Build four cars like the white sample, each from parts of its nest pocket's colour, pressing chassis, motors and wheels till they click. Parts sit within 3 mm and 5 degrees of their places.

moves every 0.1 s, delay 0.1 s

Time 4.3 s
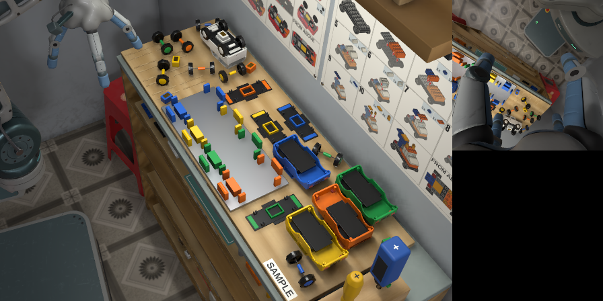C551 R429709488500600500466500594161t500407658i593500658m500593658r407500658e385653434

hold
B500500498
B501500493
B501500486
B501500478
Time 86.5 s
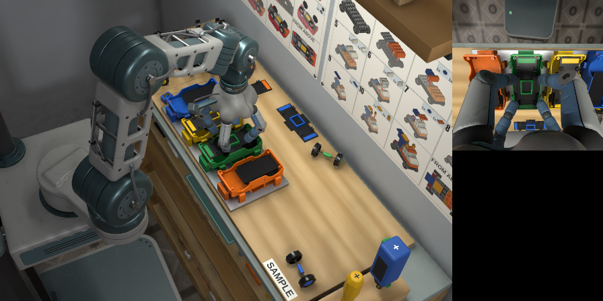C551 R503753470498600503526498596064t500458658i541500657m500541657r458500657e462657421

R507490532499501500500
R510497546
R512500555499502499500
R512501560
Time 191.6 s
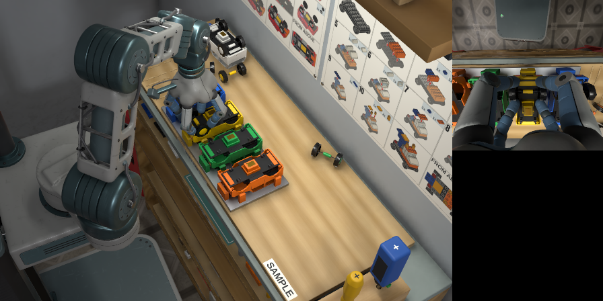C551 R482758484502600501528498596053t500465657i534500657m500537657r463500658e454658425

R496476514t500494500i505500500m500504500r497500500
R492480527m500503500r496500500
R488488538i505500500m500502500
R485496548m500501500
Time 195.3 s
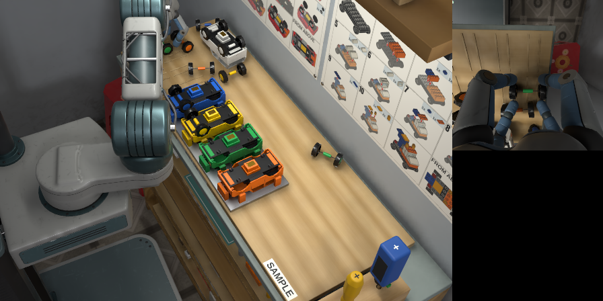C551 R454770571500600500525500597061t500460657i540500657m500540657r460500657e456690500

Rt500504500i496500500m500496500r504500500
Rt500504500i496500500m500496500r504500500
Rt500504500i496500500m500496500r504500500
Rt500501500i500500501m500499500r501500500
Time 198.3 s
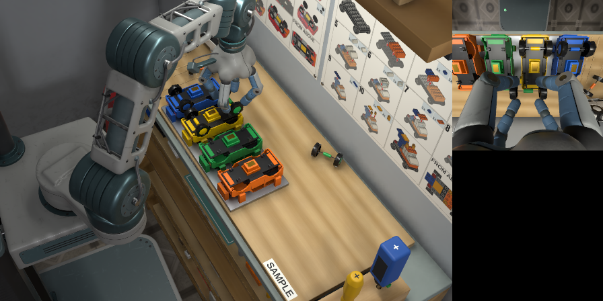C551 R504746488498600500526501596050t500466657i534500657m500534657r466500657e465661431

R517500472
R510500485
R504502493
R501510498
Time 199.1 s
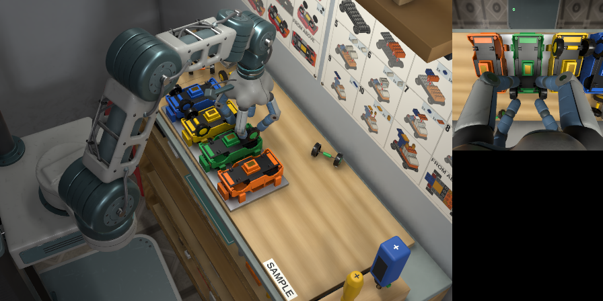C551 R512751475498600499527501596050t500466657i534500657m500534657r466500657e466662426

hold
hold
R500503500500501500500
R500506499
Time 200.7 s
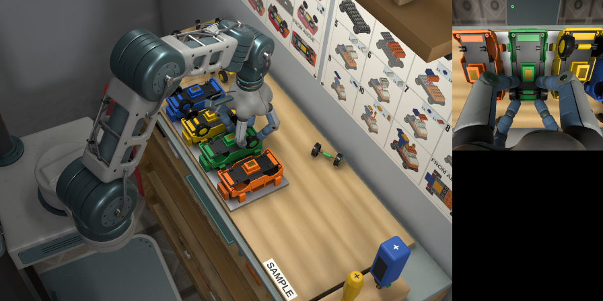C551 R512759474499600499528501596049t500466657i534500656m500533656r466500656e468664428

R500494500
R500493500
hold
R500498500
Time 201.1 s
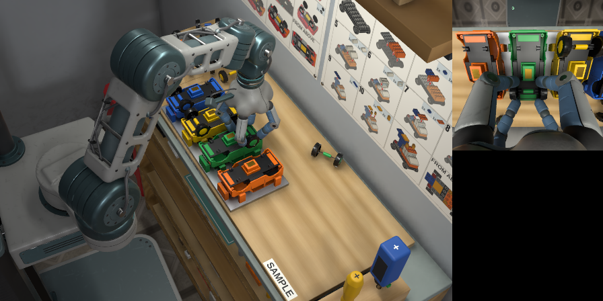C551 R512757474498600499527502596049t500466657i534500657m500534657r466500657e468663427

R500499500
hold
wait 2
R500504500i494500498m500494498r506500498
R500507500t500503499i495500499m500495499r505500499
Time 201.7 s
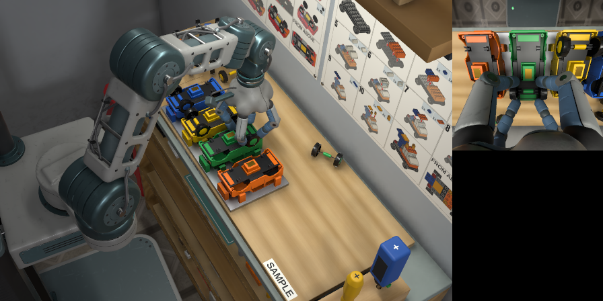C551 R512756474498600499527502596049t500466657i534500657m500534657r466500657e467663427

R500506500t500501500i498500500m500499500r502500500
Rt500499500i501500500m500501500r499500500
R500500500t500497500i503500500m500504500r497500500
Rt500497500i503500500r497500500
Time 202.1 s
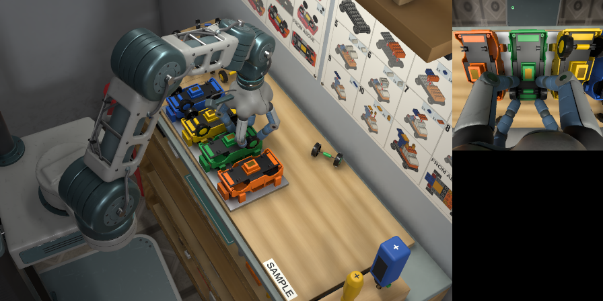C551 R512758474498600499527502596052t500464657i536500657m500535657r465500657e468663428

hold
Ri502500500m500501500
Ri501500500
R500499500t500499500r499500500
R500496500m500501500
R500491500t500497500i503500500m500503500r496500500
R499483502
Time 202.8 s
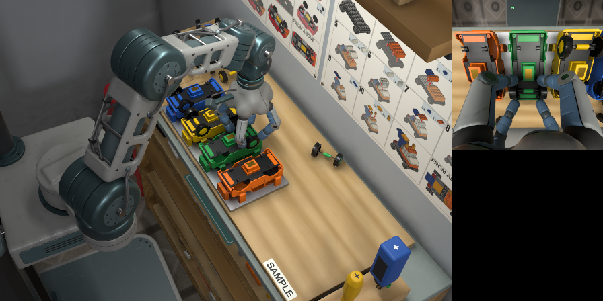C551 R512757474498600499527502596057t500461658i538500657m500538657r462500657e468663428

R498477505501498500500
R494480514502493500500
R489488523504488500500
R484495536506483500500
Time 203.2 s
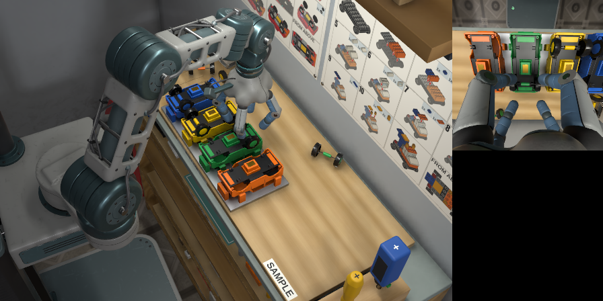C551 R511749477498600500523500597062t500459658i541500657m500540657r459500657e466661426

R480498544507479499500e499504513
R478500550508476498500e499506516
R476500552509475497500
R476500552510475497500
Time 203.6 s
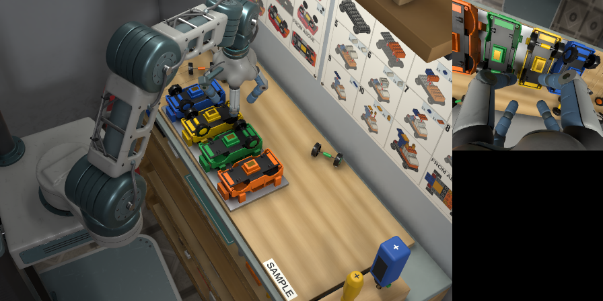C551 R503748495499600509494491599063t500459658i541500657m500540657r459500657e466662432

R476500552509475496500
R476500552509475495500
R476501552509475494500
R478500549509477494500e497509520
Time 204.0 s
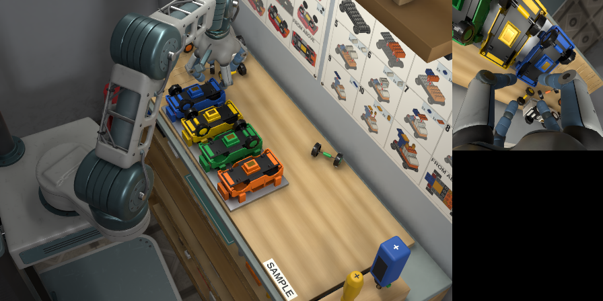C551 R493748518499598521457480588063t500459658i541500657m500540657r459500657e466664441

R480500544508479494500
R485501534507484494500
R490505524505489496500
R495512512503495498500
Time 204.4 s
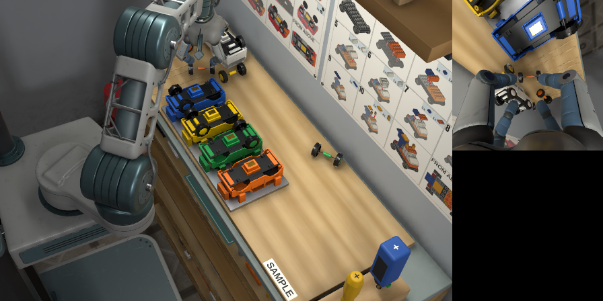C551 R484748537499595532431476568063t500459658i541500657m500540657r459500657e465667450

R498519505
R499525501
R500525500
R501517499
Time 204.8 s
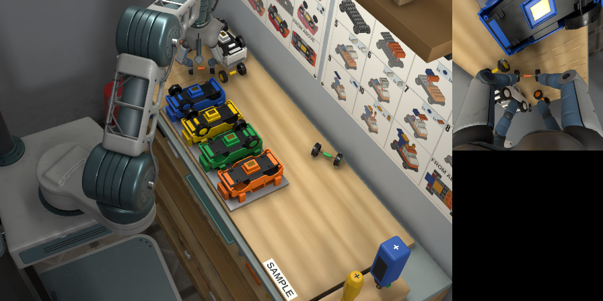C551 R483756540499594534428476565063t500459658i541500657m500540657r459500657e465670453

R501508499
R500503499500499500500
R500501500
hold
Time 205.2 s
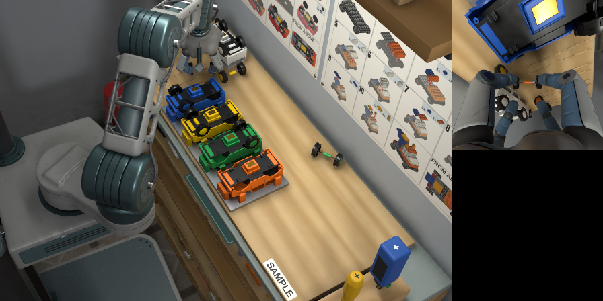C551 R483761540499594534427476564063t500459658i541500657m500540657r459500657e466671454

hold
R500505502500499500500
R500512504500498500500
R500519507500498500500
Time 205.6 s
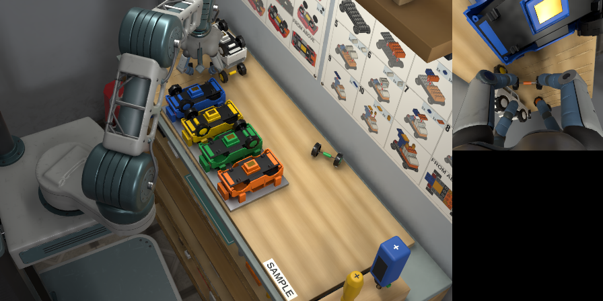C551 R483762540498594534426476563063t500459658i541500657m500540657r459500657e466671455

R499521508500498500500
R499517506
R500510503
R500504501
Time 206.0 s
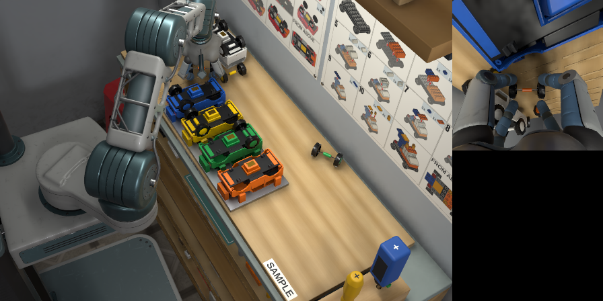C551 R483770543497594534425476562063t500459658i541500657m500540657r459500657e468675459

hold
hold
R500500500t500505500i495500500m500496500r505500500
hold
Rt500505500m500496500
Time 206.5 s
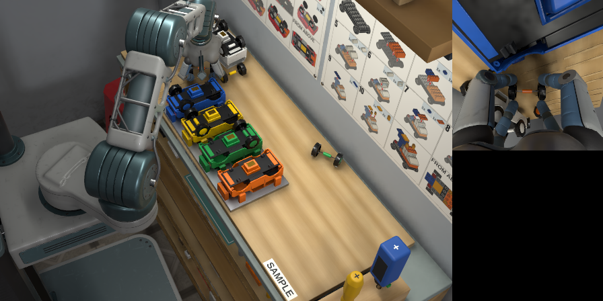C551 R483770543498594534425476562061t500460658i540500657m500540657r460500657e468676460

Rt500505500i495500500m500496500r505500500
Rt500505500m500496500
Rt500500499i495500500m500499500r499500500
Rt500503499i497500499m500497499r504500499
Rt500505498i495500498m500494498r507500498
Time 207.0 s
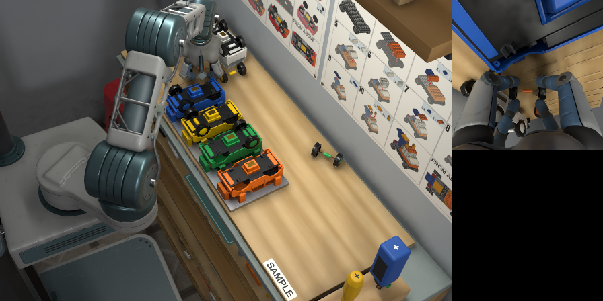C551 R483770543498594534425476562052t500465658i534500658m500536657r463500658e468676460

hold
hold
Rt500503499
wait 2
R500497500
R500492500
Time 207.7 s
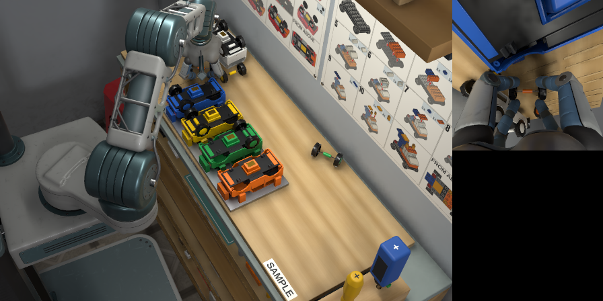C551 R483770543498594534425476562050t500466657i534500657m500535657r465500657e468676460

R501480499e498494492
R502469495500502500500e496491487
R506460486498505501500
R511457476497508503500
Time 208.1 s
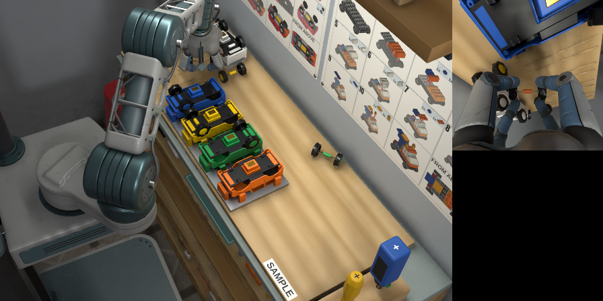C551 R483761542498594534427476563050t500466657i534500657m500535657r465500657e467673457

R517459464495512505500
R522465454494516505500
R524476449493518505500
R524487447493518506500
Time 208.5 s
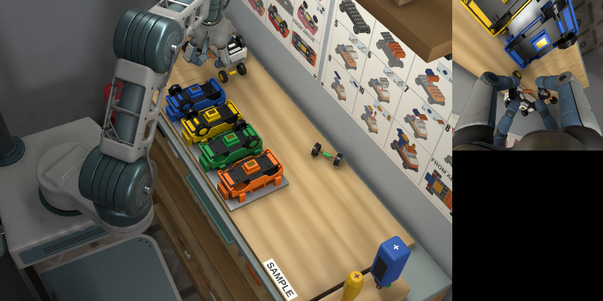C551 R491744526499596528442477578050t500466657i534500657m500535657r465500657e466665445

R524495446493518505500
R525499446493519505500
R525501446492519504500e499499478
R525501447492519504500
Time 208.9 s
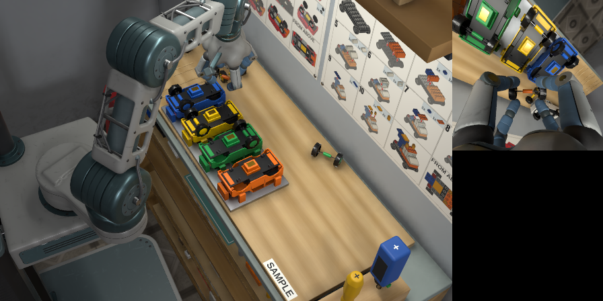C551 R501742503498598519467481592050t500466657i534500657m500535657r465500657e466661433

R524500447493519503500
R525500447493519502500
R525500447493519502500
R524500448493519501500
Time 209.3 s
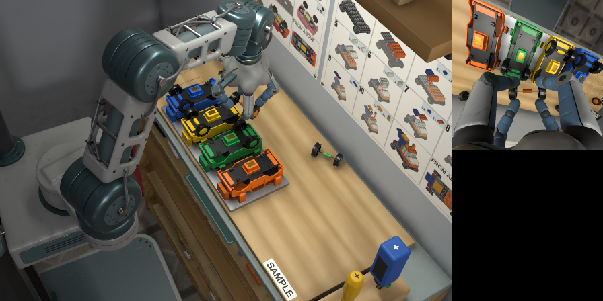C551 R512742480498599510494490599050t500466657i534500657m500535657r465500657e465660424

R523500451493518501500
R520500455493516501500i496501499m499495499r507501498
R516500465495513500500i496501499m499494499r507501498
R511501476496509500500i496501499m499495499r507501498
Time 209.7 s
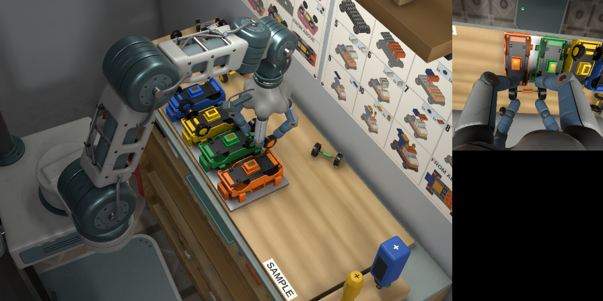C551 R521742459497600501520499598050t500466657i534500657m500535657r465500657e466659418

R506507487497505500500m499495498
R503514495e502506500
R501520499
R500521500500500499500
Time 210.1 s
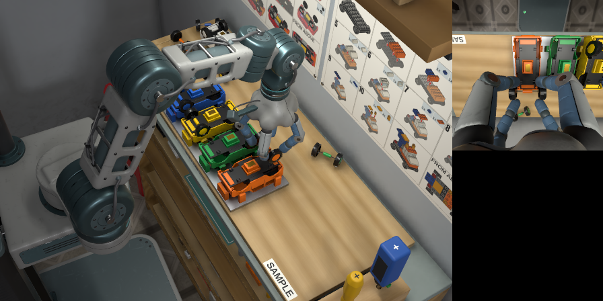C551 R523747454497600499526502596049t500466657i534500657m500535657r465500657e467660417

R500516501
R499509500
hold
R500501500m499496499
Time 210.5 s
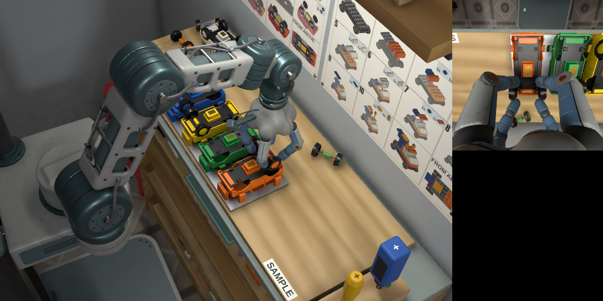C551 R523752454498600499526502597049t500466657i534500657m500534657r465500657e468662418

Rm499496499
Rm499496499
R500500500m499496499
R500503500500501500500m499496499
R500506501m499495499
R500508501m499495499
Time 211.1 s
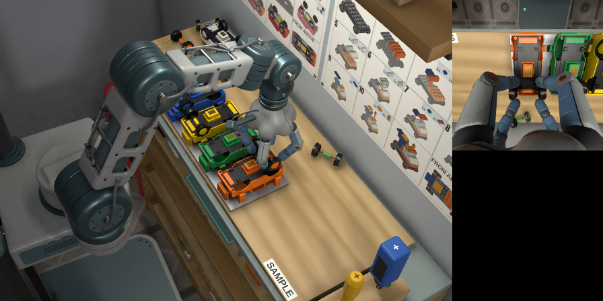C551 R523753454498600499527502596049t500466657i534500657m500535657r465500657e468662418

R500508500m499495499
R500508500m499496499
R500508500m499496498r507501497
R500510500m499496498
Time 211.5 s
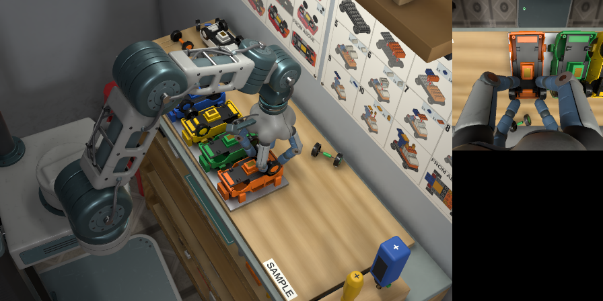C551 R523756455498600499527502596049t500466657i534500657m500534657r465500657e469663419

R500512500m499496499
R500513500m499496499
R500516500t500503500m499496500
R500516499i495500499r505500500
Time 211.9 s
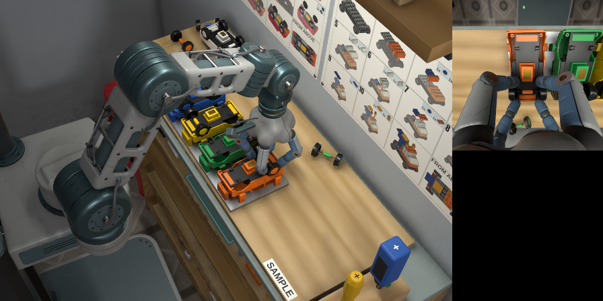C551 R523759455499600499527501596049t500466657i534500657m500534656r466500656e470663419

R500514499
R500506500500500501500
R500498500
R500494500
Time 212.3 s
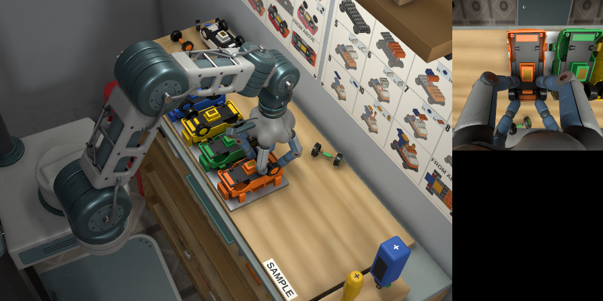C551 R524759455498600499527502596049t500466657i535500657m500534657r466500657e470663419

R500494500
R500495500
hold
hold
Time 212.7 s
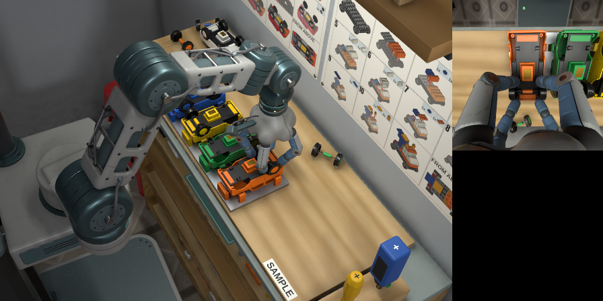C551 R524757455498600499527502596049t500466658i535500657m500534657r465500657e470663419

R500499500
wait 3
R499504500t500502499i497500499m500498499r503500499
R499507500t500499500i499500500m500499500r499500500
Rt500498500i502500500m500502500r498500500
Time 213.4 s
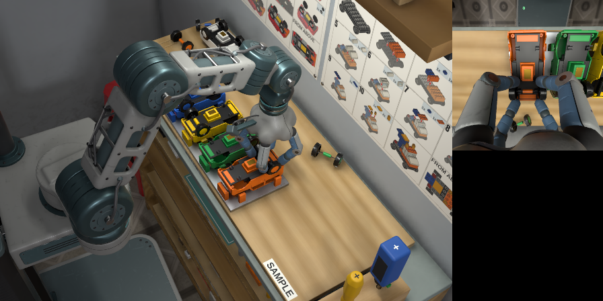C551 R523757455498600499527501596049t500466658i535500657m500534657r465500657e470663419

Rt500496500i505500500m500504500r496500500
R501496500m500504500r496500500
R500491501t500499500i501500500m500501500r499500500
R499481503t500496500i502500500m500503500r497500500
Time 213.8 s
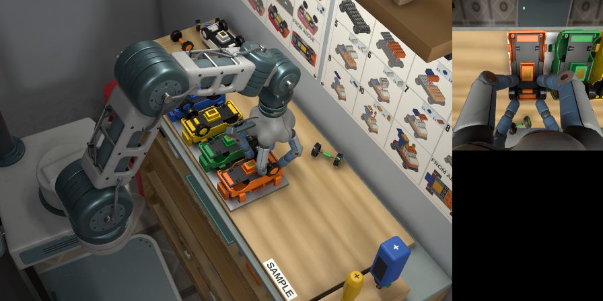C551 R523758455498600499527502596056t500462658i538500657m500538657r462500657e470663419

R497476506i502500500
R492480515501500499500t500497500
R487489526
R480496539501499498500e492501512
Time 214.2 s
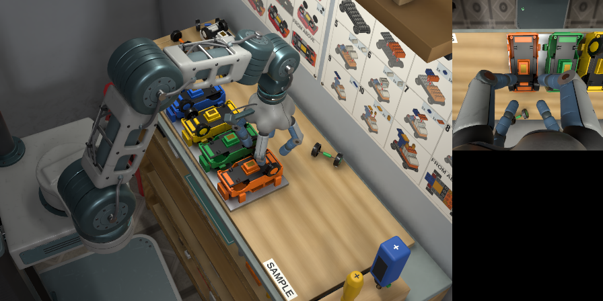C551 R522749458499600500527501596063t500459658i540500657m500540657r459500657e467661418

R476500548502498497500
R473500552502498497500
R473500555502498497500
R473500555503498497500
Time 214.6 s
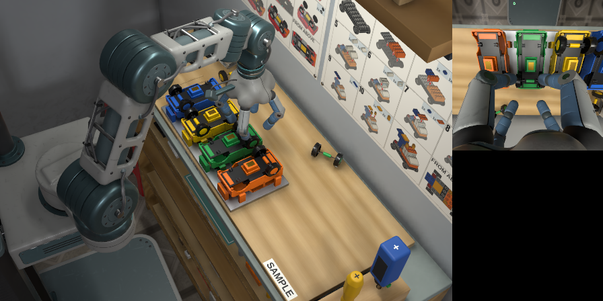C551 R512748477503600502525498597063t500459658i541500657m500541657r459500657e464661425

R472500554503498497500
R473500554503498497500
R473500555502498497500e496509530
R472500554502498497500
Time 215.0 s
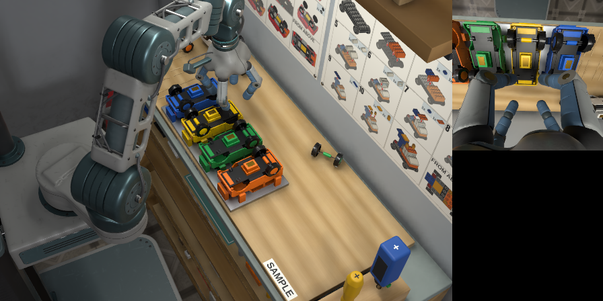C551 R501748500507600505522493597063t500459658i541500657m500541657r459500657e464661436

R472500553503499497500
R473500555503498496500
R473500554502498496500
R473500554502498497500
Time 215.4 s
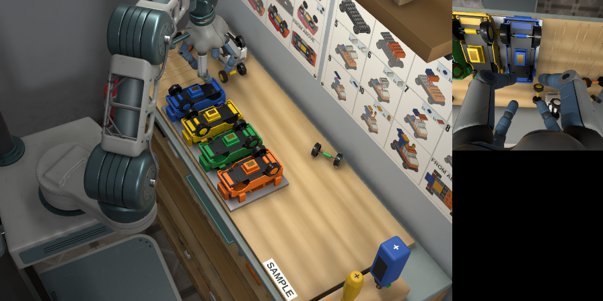C551 R489748523511599508520489597063t500459658i541500657m500541657r459500657e462666451

R473501554503499497500
R473501554503498496500e489516544
R473500554503498496500e487518545
R474500552502498496500
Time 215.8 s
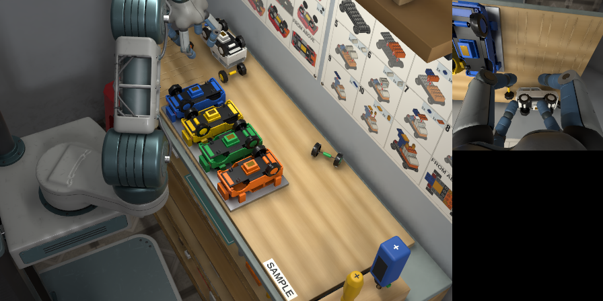C551 R478748546516598511517486598063t500459658i541500657m500541657r459500657e459671470

R475500548502499497500
R479501539502499497500
R486504528502499498500
R493511515
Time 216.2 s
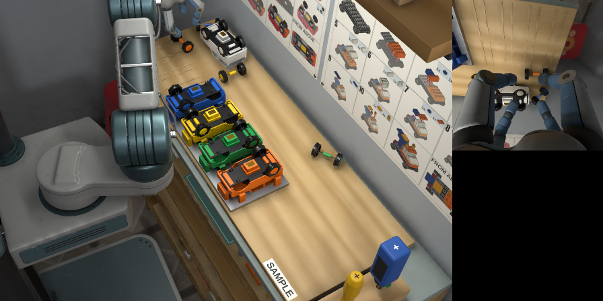C551 R467748567520597514514483598063t500459658i541500657m500541657r459500657e453677488

R497520506501499499500
R499525502
R500526500
R500519499
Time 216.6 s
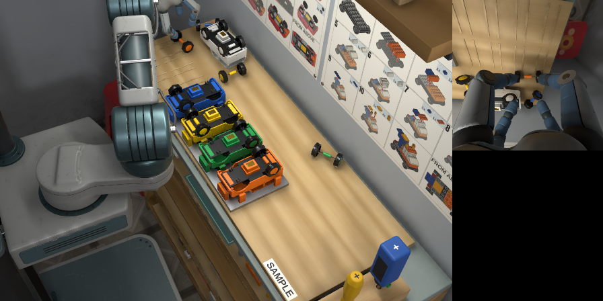C551 R465756571521597515513482597063t500459658i541500657m500541657r459500657e452681492

R500509499e500508500
R500503500
hold
hold
